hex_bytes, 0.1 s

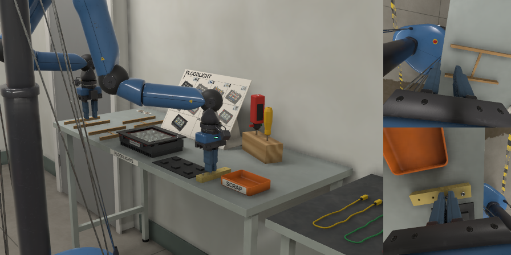R 64 518 1446, 1 100 0, -77 0 -64, 8. L -430 459 1932, 0 100 0, 78 0 63, 28. Base. Camera 557, 0 26 97, 100 0 0

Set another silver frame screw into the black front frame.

7E57F97B7800800800FFF800800800800800800B28800800800
